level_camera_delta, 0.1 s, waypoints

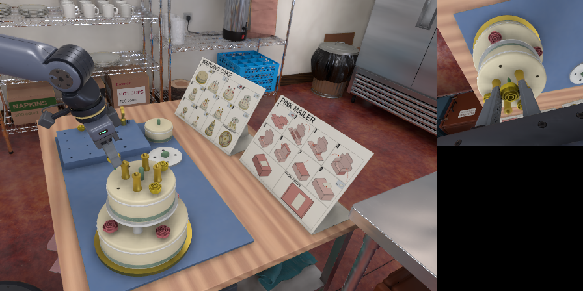R -203 436 607, 23 96 15, -56 0 83, 28. Base. Camera 1502, 5 53 84, 100 -9 0

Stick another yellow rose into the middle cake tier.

R508528488500501500473 B500500500
